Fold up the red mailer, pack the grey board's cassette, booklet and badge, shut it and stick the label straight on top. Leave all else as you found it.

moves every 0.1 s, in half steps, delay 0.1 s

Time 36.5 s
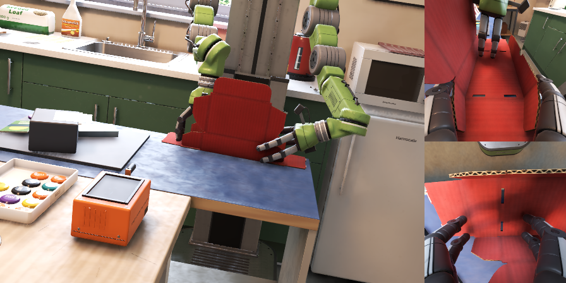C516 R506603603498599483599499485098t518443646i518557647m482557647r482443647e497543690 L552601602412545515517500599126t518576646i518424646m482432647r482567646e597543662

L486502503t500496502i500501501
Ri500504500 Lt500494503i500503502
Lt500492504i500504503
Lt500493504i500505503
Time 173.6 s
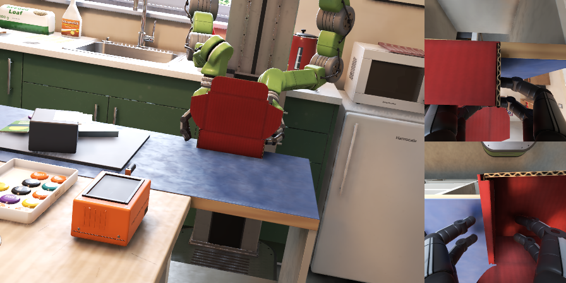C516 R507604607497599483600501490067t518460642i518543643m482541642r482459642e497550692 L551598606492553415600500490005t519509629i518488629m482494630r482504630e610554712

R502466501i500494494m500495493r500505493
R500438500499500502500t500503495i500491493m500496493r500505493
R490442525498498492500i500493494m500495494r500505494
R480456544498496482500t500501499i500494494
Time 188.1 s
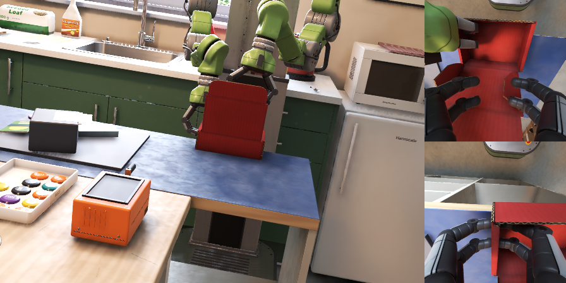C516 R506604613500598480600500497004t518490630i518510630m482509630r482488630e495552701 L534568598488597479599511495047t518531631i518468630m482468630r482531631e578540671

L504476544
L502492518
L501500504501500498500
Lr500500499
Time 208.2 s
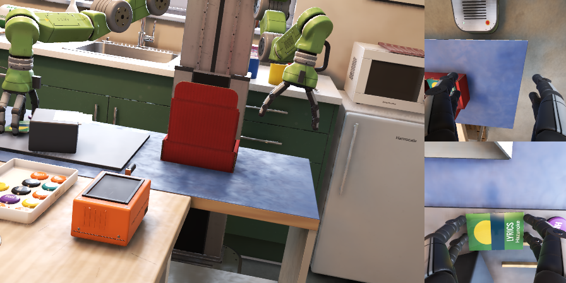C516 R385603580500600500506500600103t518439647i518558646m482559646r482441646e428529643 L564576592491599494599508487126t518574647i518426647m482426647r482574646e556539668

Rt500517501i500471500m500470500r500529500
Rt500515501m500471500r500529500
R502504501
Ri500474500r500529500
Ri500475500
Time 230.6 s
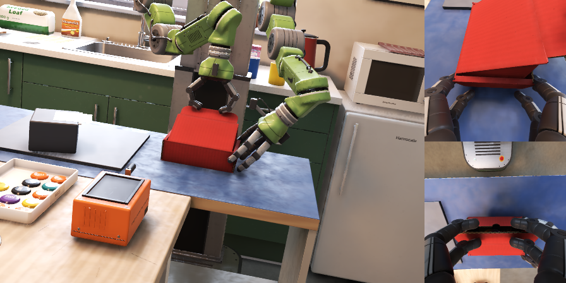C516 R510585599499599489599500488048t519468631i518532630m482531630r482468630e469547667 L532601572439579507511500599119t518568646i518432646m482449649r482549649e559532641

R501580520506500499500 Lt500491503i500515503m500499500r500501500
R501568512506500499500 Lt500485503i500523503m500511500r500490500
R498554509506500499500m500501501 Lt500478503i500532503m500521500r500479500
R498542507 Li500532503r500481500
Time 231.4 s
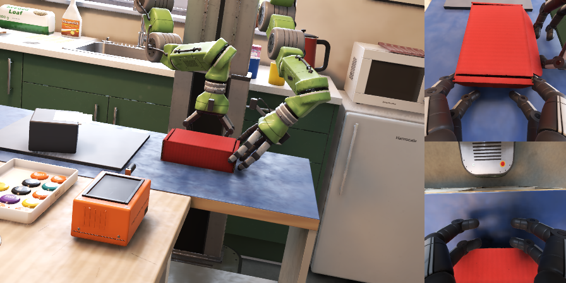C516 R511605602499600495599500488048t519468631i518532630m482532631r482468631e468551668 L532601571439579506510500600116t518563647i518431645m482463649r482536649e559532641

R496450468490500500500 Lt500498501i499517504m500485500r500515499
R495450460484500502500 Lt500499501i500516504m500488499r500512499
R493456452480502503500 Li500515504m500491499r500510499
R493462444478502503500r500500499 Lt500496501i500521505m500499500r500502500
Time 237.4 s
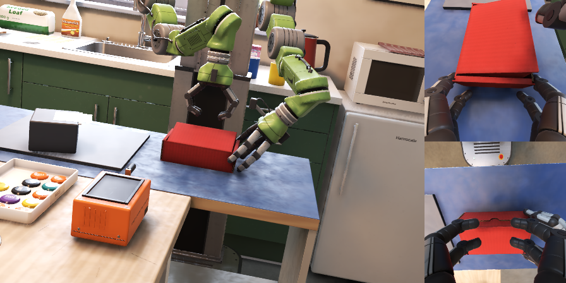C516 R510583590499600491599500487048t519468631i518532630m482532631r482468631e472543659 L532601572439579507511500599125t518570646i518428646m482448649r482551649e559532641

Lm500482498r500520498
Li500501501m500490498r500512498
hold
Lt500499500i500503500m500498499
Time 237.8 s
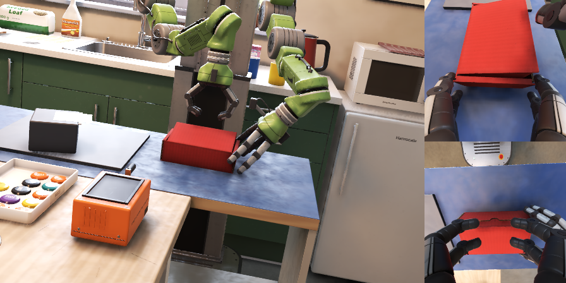C516 R510583590499600491599500487048t519468631i518532630m482532631r482468631e472543659 L532601571439579507510500599126t518575647i518424646m482428647r482572647e559532641

R497508497506500499500 Li500503500
R495528489514500499500 Lr500501500
R495540489520498497500 Lm500499500
R496540491520498497500 Lm500499500
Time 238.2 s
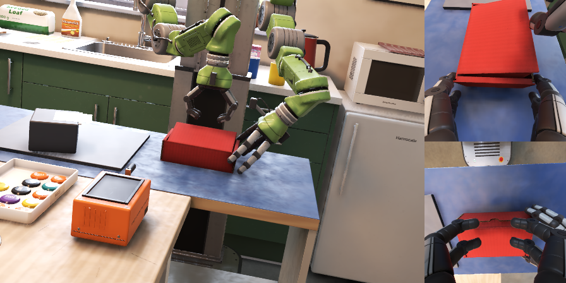C516 R509588589500600498599500488048t519468631i518532630m482532631r482468631e473543655 L532601572439579507510500599126t518574647i518427646m482427647r482574647e559532642

R497534497514500499500
R499526502508500498500 Li500499500
R499520504504500499500 L521492501
R499516502 L560482494500500498500
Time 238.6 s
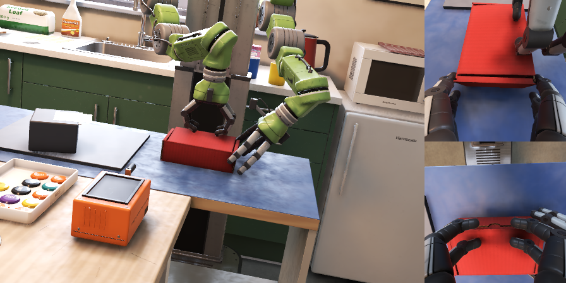C516 R509594588501600508599500488048t519468631i518532630m482532630r482468630e474542651 L533601572439579507511500599126t518574647i518426646m482426647r482574647e560532641

R499510502 L578464491498502490500
R499504502 L567444494498504482500
L541440498491516481500
L515454503478538485500
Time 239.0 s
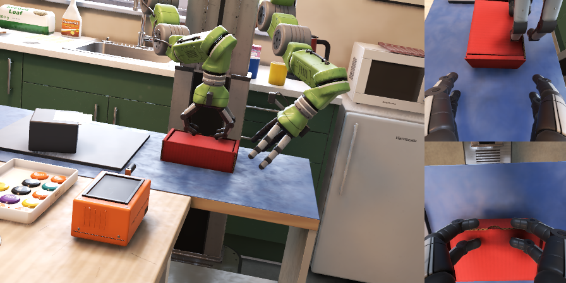C516 R509596588501600508599500488048t519468631i518532630m482531630r482468630e474543651 L547592570445584506513501599126t518574647i518426646m482426647r482574647e563527640

L501468504471552489500
L497470505469556491500
L497472505469558491500
L495470505469558491500
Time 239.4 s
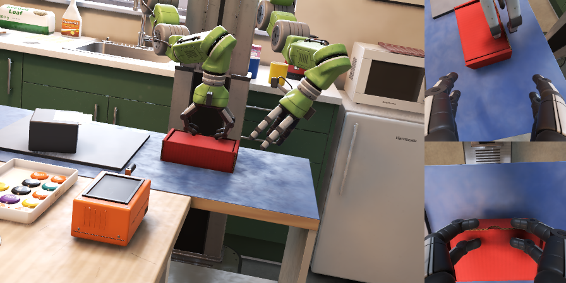C516 R509596588501600508599500488048t519468631i518532630m482532630r482468630e474543651 L549585570455589506549520585126t518574647i518426646m482426647r482574647e561527643

Rm500501502r500500502 L496470507469556491500
Re500498498 L496470507470554493500e491512514
Re500496498 L494470508471556492500e493514514
R499504502502500500500 L494470508471556491500
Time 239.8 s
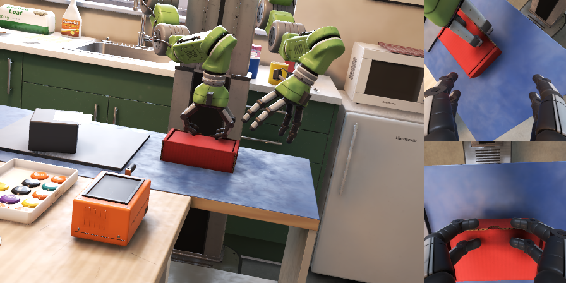C516 R509596588501600507599500488048t519468631i518532630m482532631r482468631e474542651 L548579571462593502581532550126t518574647i518426646m482426647r482574647e559529646

L495476505476542493500
L497488503489520497500
hold
hold
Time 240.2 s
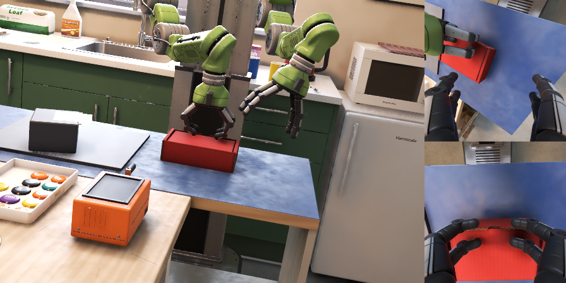C516 R509596588501600508599500488048t519468631i518532630m482532631r482468631e474542651 L548575572466594498591533523126t518574647i518426646m482426647r482574647e558530648

L500500500500500502500
hold
L499498502
R499494502 L499498502499514494500t500494500i500506500m500506500r500494500
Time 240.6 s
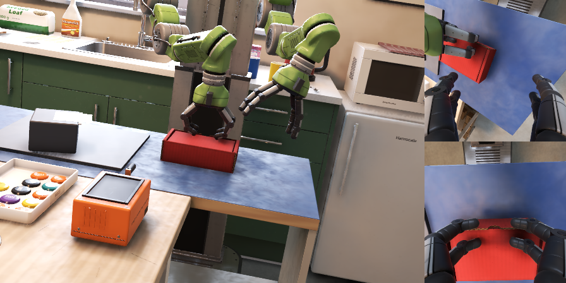C516 R509596588501600508599500488048t519468631i518532630m482531631r482468631e474542651 L548575572465594498591534523126t518574647i518426646m482426647r482574647e558530648

R499476502 L496496501494538485500t500489500i500512500m500511500r500489500
R498448500 L496496501490554478500t500488500i500512500m500511500r500489500
R499424502m500499499r500500499 L496494501490560476500t500491500i500512500m500510499r500490499
R499432504 L497494503493546481500t500494500i500512500m500511500r500490500
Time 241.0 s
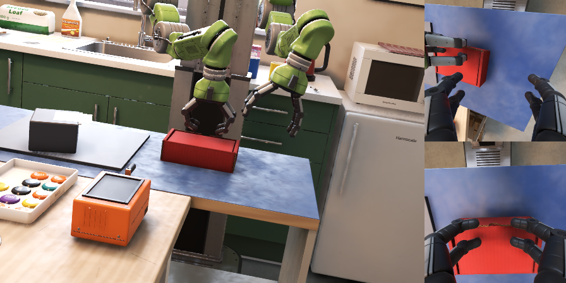C516 R509588588501600508599500488048t519468631i518532630m482533632r482468632e474539651 L548575572477597502597523493108t518562647i518438647m482437647r482563647e556530646

R499464504 L497496505498520490500t500495500i500512500m500511500r500490500
L499498504500504498500t500495500i500512500m500512500r500489500
Lt500494500i500512497m500511500r500489500
L500500500t500493500i500512492m500511495r500489497
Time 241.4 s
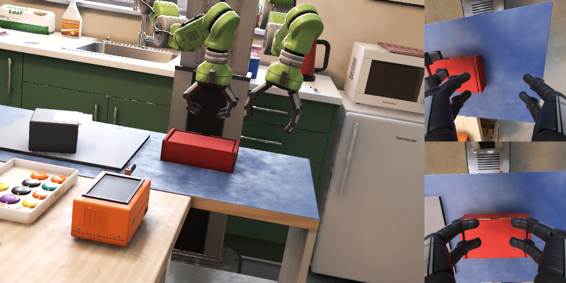C516 R509581588501600508599500488048t519468631i518532630m482532631r482468631e474537650 L548574572483599503596517478088t518555647i518452647m482450647r482551647e555530645

Lt500492500i500513487m500512490r500489492
Lt500491499i500512487m500512485r500488487
Lt500491495i500511491m500511488r500488486
Lt500491492i500508496m500511493r500489491
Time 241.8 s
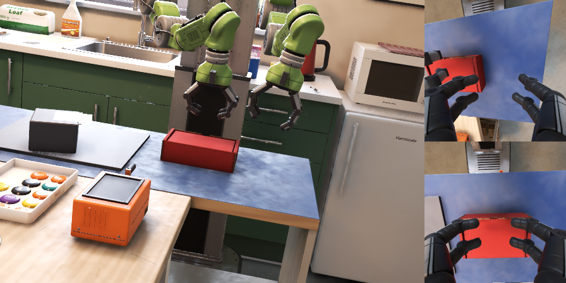C516 R509581588501600509599500488048t519468631i518532630m482532631r482468631e474536650 L548574572483599503596517478061t518546646i518468633m482466635r482536638e555530645

Lt500491489i500502499m500504498r500492496
Lt500488488i500503500m500503499r500498499
Lt500489491m500503499r500497499
Rt500497504i500503504m500504504r500497504 Lt500492495
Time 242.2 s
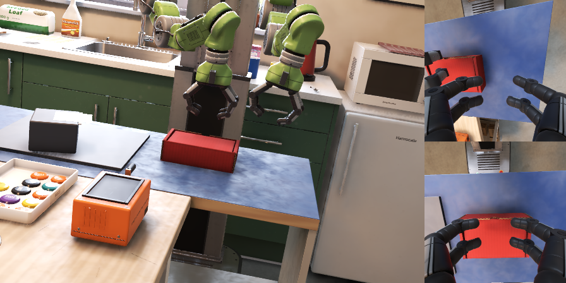C516 R509581588501600508599500488048t519468631i518532630m482532631r482468631e474536650 L548574572483599503596517478042t518532634i518473631m482472631r482527631e555530645

Rt500488511i500515512m500515512r500485512 Lt500500502i500503499r500497499
Rt500472516i500530516m500530516r500470516 Lt500505504i500504498m500504499r500495499
Rt500465512i500532513m500532512r500468512 Lt500501500
Rt500472505i500527505m500527505r500473505 Lt500497496i500502499m500503499
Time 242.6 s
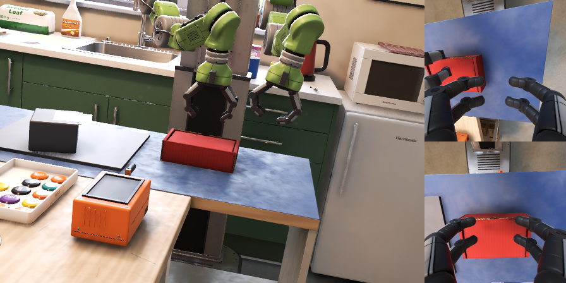C516 R509581588501600508599500488088t519449645i518553645m482553645r482447645e474536650 L548574572483599503596517478038t518531634i518477630m482476630r482524630e555530645

Rt500484499i500515500m500515500r500485500
Rt500494499
Lt500499500
R497498503t500502500i500498500m500498500r500502500 L499498502500502500500t500498501i500497501m500497501r500504501
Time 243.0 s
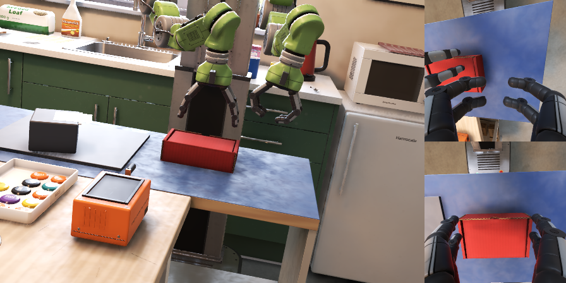C516 R509581588501600508599500488126t519427647i518574646m482573647r482426647e474536650 L548574572483599503596517478032t518527629i518478629m482478629r482522630e555530645

R481490509498500500500t500512500i500492500m500493500r500507500 L497498503496522493500
R462478513t500513500i500488500m500488500r500512500e480490519 L497496503491546481500
R445470519496500499500t500511500i500488500m500489500r500511500 L494496501490558478500
R436466524t500507500i500489500m500489500r500511500 L494496501491560481500
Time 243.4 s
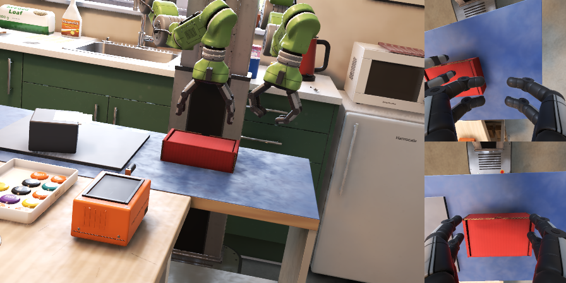C516 R504578590501600507599500488110t519438647i518564647m482564647r482436647e470535654 L548574572492600502590508456033t518525630i518476630m482475630r482525631e553532645

R434466524496500501500t500505500i500489500m500489500r500511500e483494516 L494498501495562487500e492506502
R433464522t500504500i500488500m500489500r500511500 L498498499497564495500
R436466524496500501500t500505500i500489500m500489500r500511500 L500500498498564499500
R436464524497500503500t500506500i500488500m500489500r500511500 L500502498498564500500
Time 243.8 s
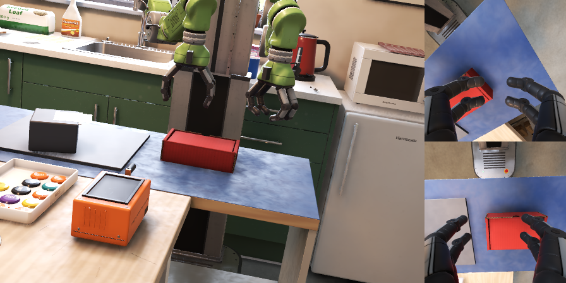C516 R490571595502600503599499488090t519445647i518551647m482552647r482448647e464534662 L547574571500600500560500420033t518525630i518475630m482475630r482525631e552534645

R437466521497500503500t500508500i500488500m500489500r500511500 L499500496498564500500
R441468520t500508500i500488500m500489500r500511500 L499500496498564499500
R449474518499500502500t500509500i500488500m500488500r500512500 L499500496498566499500
R459480516499500502500t500509500i500488500m500488500r500512500 L500500498498564499500
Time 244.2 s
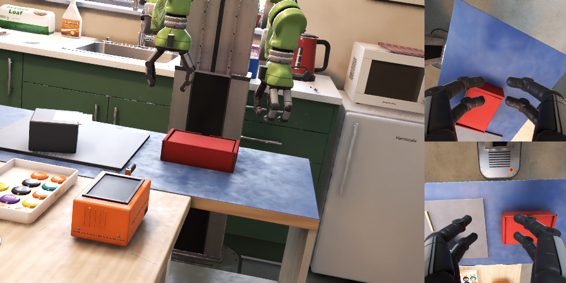C516 R477563599501600500599499488068t519454647i518537647m482539647r482461647e460528669 L547574570500600498515498401033t518525630i518475630m482475630r482525631e552536644

R476488510t500508500i500495500m500489500r500511500 L500500498498542500500
R491494504t500510500i500495500m500494500r500506500 L500500500500516500500
Rt500512500i500497500m500496500r500504500e498482507 L500500502e500486502
Rt500501499i500496499m500497499r500503499e498484507 Le501486504
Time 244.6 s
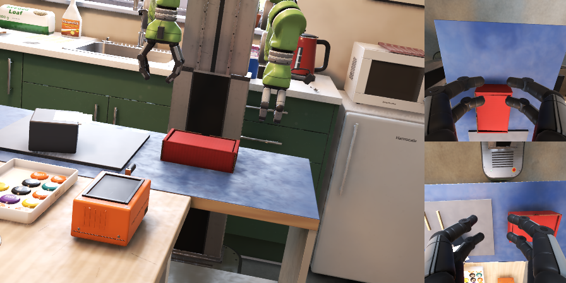C516 R472561600500600500599500488049t519465647i518529647m482528647r482472647e459527671 L547575569500600498489498401033t518525630i518475630m482475630r482525631e552536644

Rt500505498i500489497m500489497r500511497
Rt500504500i500499500m500499500r500501500
Rt500508499i500494499m500494499r500506499
R500500502t500499501i500505501m500505501r500495501
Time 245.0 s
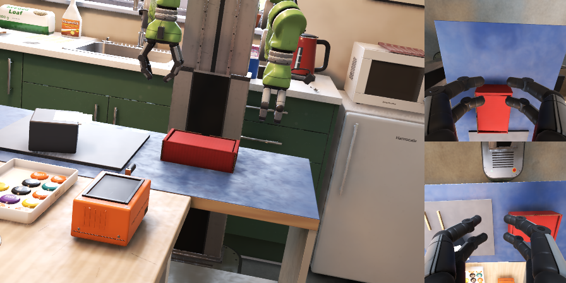C516 R472561600500600500599500488035t519471646i518523646m482522646r482478646e459527671 L547575569500600498489498401033t518525630i518475630m482475630r482525631e552535644

R502500501t500499500i500502500m500503500r500497500
Rt500500501i500504501m500505501e498486507
Rr500498501e498482509
Re498484509
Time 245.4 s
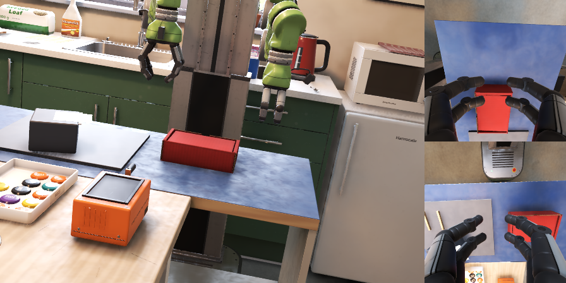C516 R473561600500600500599500488037t519472647i518525646m482526646r482475646e459527671 L547575569500600498489498401033t518525630i518475630m482475630r482525631e552535644

Re498484509
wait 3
R497500503498498500500
R490504502497496505500
R480508501498492509500
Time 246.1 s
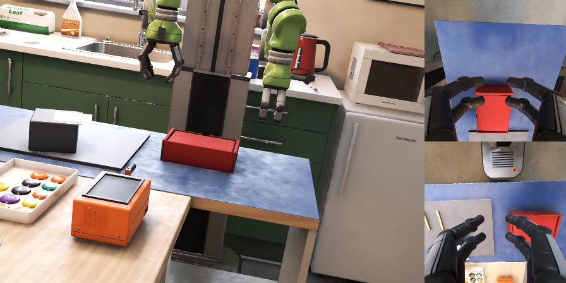C516 R472562600499600499599500489037t519473647i518526647m482526647r482474647e459527671 L547575569500600498489498401033t518525630i518475630m482475630r482525631e552535644

R471512501498488511500
R465514498497486513500
R456518498494484518500
R450520498495480522500e495512515
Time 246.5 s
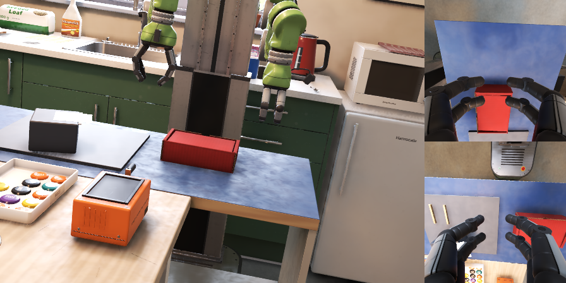C516 R465565599491600497600509498037t519473647i518526647m482526647r482474647e458530673 L547575569500600498489498401033t518525630i518475630m482475630r482525631e552535644

R443518495496476526500e496508517
R437516495494474528500e496510519
R433516494493470532500
R428514493494466536500
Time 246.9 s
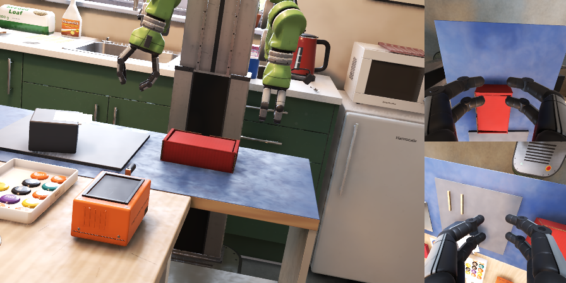C516 R452569598473596490595528516037t519473647i518526647m482527647r482474647e457532678 L547575569500600498489498401033t518525630i518475630m482475630r482525631e552535644

R425510489495464538500
R425506489496462542500
R429500488496458544500
R433494487499456546500
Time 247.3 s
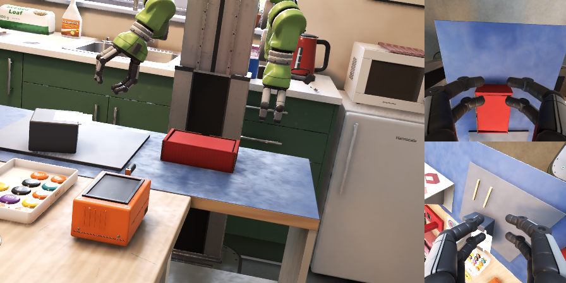C516 R435570595451584477575554539037t519473647i518526647m482527647r482474647e456537685 L547575569500600498489498401033t518525630i518475630m482475630r482525631e552535644

R437486486500454549500
R445482484501452553500
R457476484501448555500
R469470483501448555500e497516554 Le500498498
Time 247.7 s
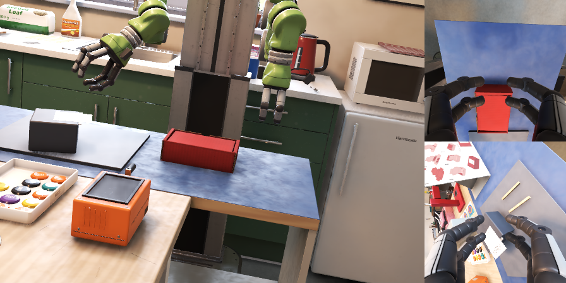C516 R422567591436564458533573560037t519474647i518526647m482527647r482474647e455539695 L547575569500600498489498401033t518525630i518475630m482475630r482525631e552535644

R481464482501448557500
R497454478498448560500
R513440470490450560500
R531430460483452560500
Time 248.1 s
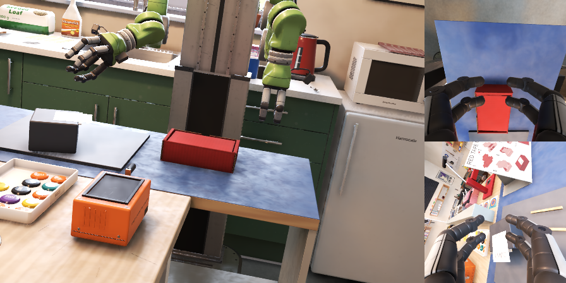C516 R419557585436536432476575562037t519474647i518526647m482527647r482474647e455541705 L547575569500600498489498401033t518525630i518475630m482475630r482525631e552535644

R552420452479450559500
R569416453477450559500
R578420458480450562500
R581428470485452565500
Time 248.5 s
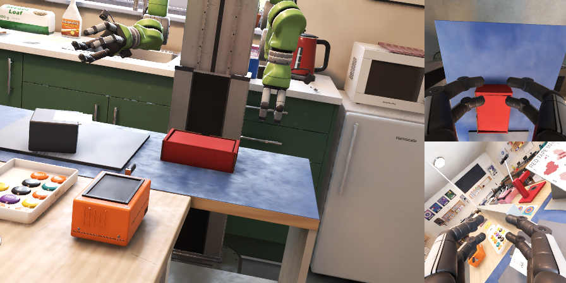C516 R431539574457500410427559535037t519474647i518526647m482527647r482474647e455543707 L547575569500600498489498401033t518525630i518475630m482475630r482525631e552535644

R578440483488456569500
R576454492491460574500
R576472498495462575500
R575492503499464574500
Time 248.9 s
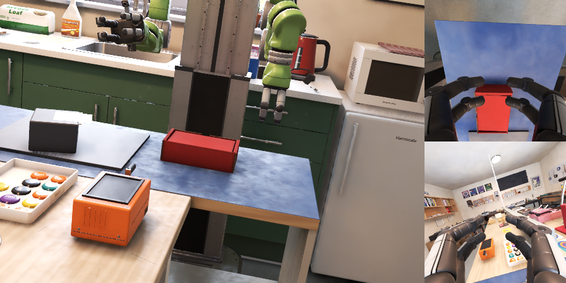C516 R449528570492480402401514505037t519474647i518526647m482527647r482474647e458546708 L547575569500600498489498401033t518525630i518475630m482475630r482525631e552535644

R570512508501464574500e513510495
R563530514505466571500e513506495 Le500496500
R554542520508468568500
R545558524512470565500
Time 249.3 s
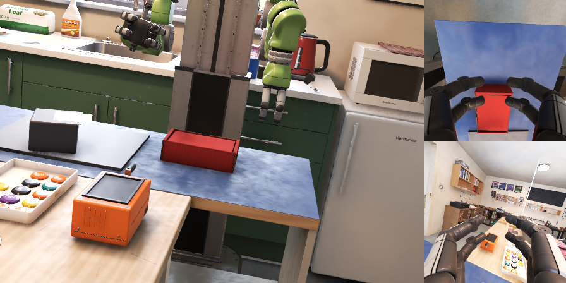C516 R464532571525488404410462481037t519474647i518526647m482527647r482474647e460548708 L547575569500600498489498401033t518525630i518475630m482475630r482525631e552535644

R533568527513470563500
R522572530515472560500
R500498502500500500500
hold
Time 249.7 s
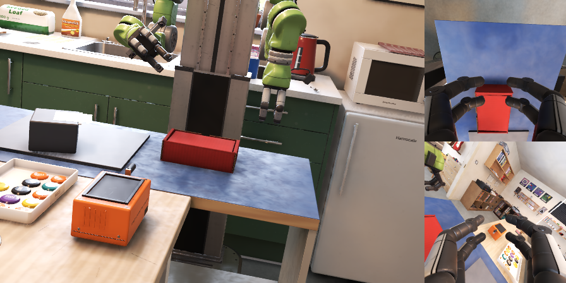C516 R471546577543511410437432462037t519473647i518526647m482527647r482474647e461548708 L547575569500600498489498401033t518525630i518475630m482475630r482525631e552535644

hold
R499500502
hold
hold
hold
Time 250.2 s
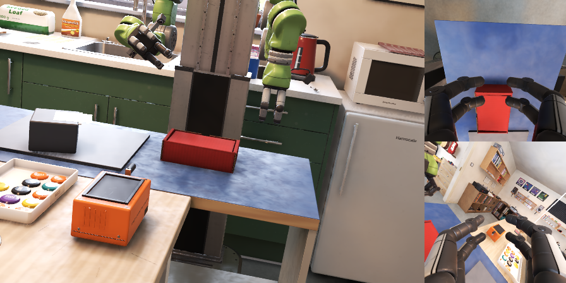C516 R470541575539504408428439467037t519474647i518526647m482527647r482474647e461548708 L547575569500600498489498401033t518525630i518475630m482475630r482525631e552535644

Re500506498
hold
R493504504501500506500
R500498502500500500500
R504496501
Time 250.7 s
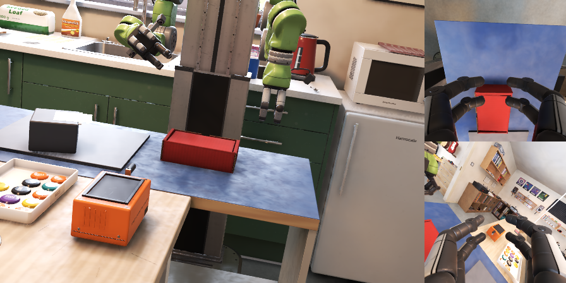C516 R469542575539505408429438467037t519474647i518526647m482527647r482474647e461549707 L547575569500600498489498401033t518525630i518475630m482475630r482525631e552535644

hold
hold
hold
hold
B498496500
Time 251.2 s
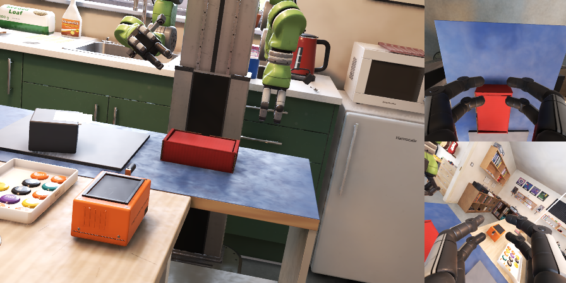C516 R470542575539504408428439467037t519474647i518526647m482527647r482474647e461549707 L547575569500600498489498401033t518525630i518475630m482475630r482525631e552535644

B492484500
B485470501
B479460502
B476456501
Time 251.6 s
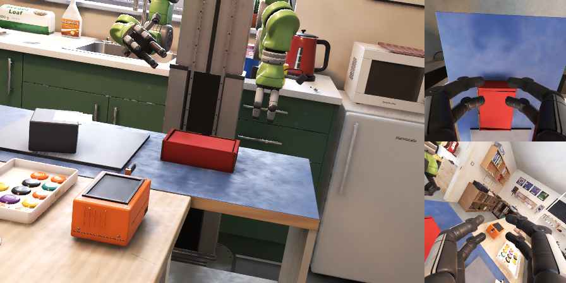C516 R461542581539504408428439466037t519474647i518526647m482527647r482474647e451549715 L538575576499600498489498401033t518525630i518475630m482475630r482525631e542535651

B477457501
B482464501
B489478501
hold
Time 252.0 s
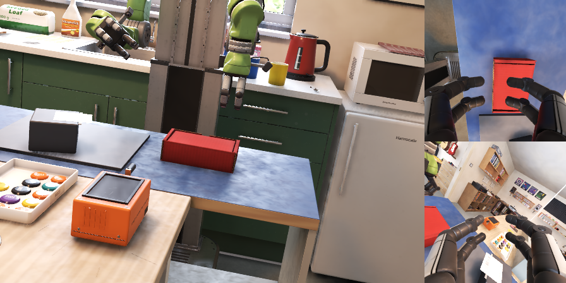C516 R443541593540503408428439467037t519474647i518526647m482527647r482474647e436549724 L521573588501600497489498401033t518525630i518475630m482475630r482525631e528535661

hold
hold
hold
hold
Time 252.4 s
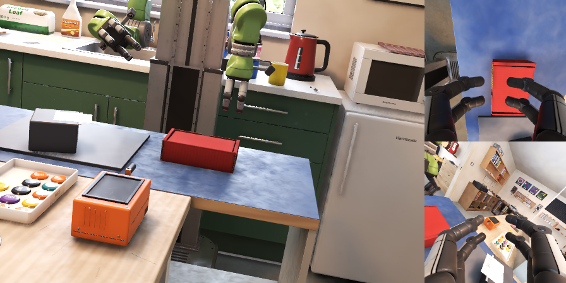C516 R448542590540504408429439466037t519474647i518526647m482527647r482474647e436549723 L525575585499600499490498401033t518525630i518475630m482475630r482525631e528535660

hold
hold
hold
hold
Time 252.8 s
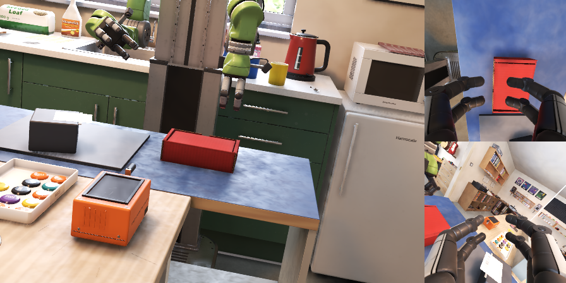C516 R445541592540503408428439467037t519474647i518526647m482527647r482474647e436549724 L523574586500600498490498401033t518525630i518475630m482475630r482525631e528535661

hold
R503518497503500512500
R499536494506500523500
R495554489507498531500
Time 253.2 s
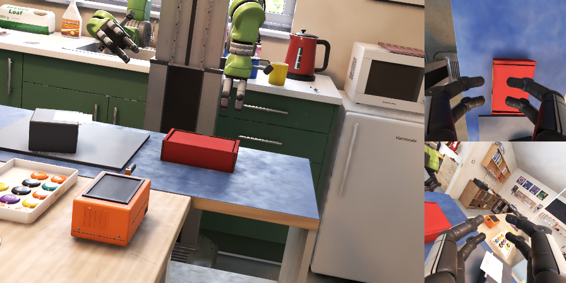C516 R446546590539509409434434465037t519474647i518526647m482527647r482474647e436549723 L524575586500600498490498401033t518525630i518475630m482475630r482525631e528535661

R492564485509498539500
R492574483511496545500
R490576484511496547500
R487574487511496547500
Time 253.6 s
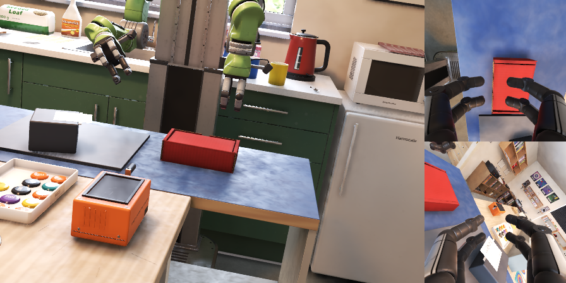C516 R444562586536528411458419458037t519474647i518526647m482527647r482474647e434550718 L523575586500600498490498401033t518525630i518475630m482475630r482525631e528535661

R483570490511496547500
R479566491513496546500
R477560491512496542500
R480550494511496536500
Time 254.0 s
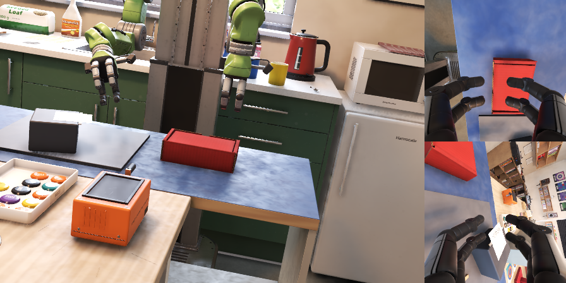C516 R440577584527546415489414450037t519474647i518526647m482527647r482474647e433551713 L523575586500600498490498401033t518525630i518475630m482475630r482525631e528535661

R481542496510496533500
R483532498508496527500
R487524497505496521500
R491514498504498516500
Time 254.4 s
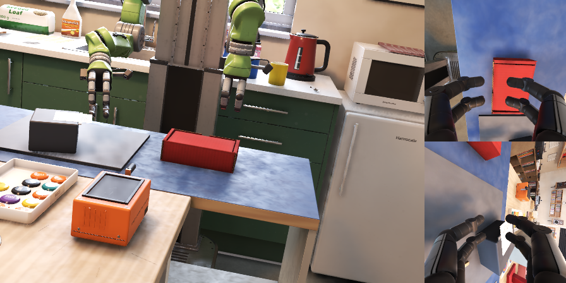C516 R436586582519556419508417445037t519474647i518526647m482527647r482474647e433552710 L523575586500600498490498401033t518525630i518475630m482475630r482525631e528535661

R494510501502500510500
R497504503
hold
hold
